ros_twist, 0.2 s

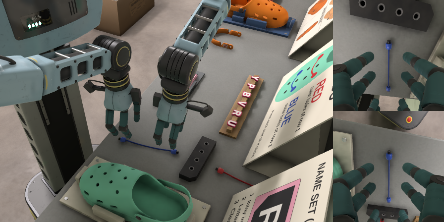R 323 42 73, 6 3 -100, -53 85 -1, 43, tips 19 -30 131, 19 30 131, -19 30 131, -19 -30 131. L 424 105 72, -7 -4 -100, 51 -86 0, 44, tips 19 30 131, 19 -30 131, -19 -30 131, -19 30 131. Base. Camera 853 -295 718, -53 48 -69, 67 74 0

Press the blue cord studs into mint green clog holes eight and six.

right_twist: {linear: {x: 0.002, y: 0.003, z: -0.003}, angular: {x: 0.00, y: 0.00, z: 0.00}}
right_gripper: {position: 0.044}
right_thumb: {thumb_x: 0.000, thumb_y: 0.000, thumb_z: 0.000}
right_index: {index_x: 0.000, index_y: 0.000, index_z: 0.000}
right_middle: {middle_x: 0.000, middle_y: 0.000, middle_z: 0.000}
right_ring: {ring_x: 0.000, ring_y: 0.000, ring_z: 0.000}
left_twist: {linear: {x: 0.000, y: 0.000, z: 0.000}, angular: {x: 0.00, y: 0.00, z: 0.00}}
left_gripper: {position: 0.044}
left_thumb: {thumb_x: 0.000, thumb_y: 0.000, thumb_z: 0.000}
left_index: {index_x: 0.000, index_y: 0.000, index_z: 0.000}
left_middle: {middle_x: 0.000, middle_y: 0.000, middle_z: 0.000}
left_ring: {ring_x: 0.000, ring_y: 0.000, ring_z: 0.000}
cmd_vel: {linear: {x: 0.000, y: 0.000}, angular: {z: 0.00}}
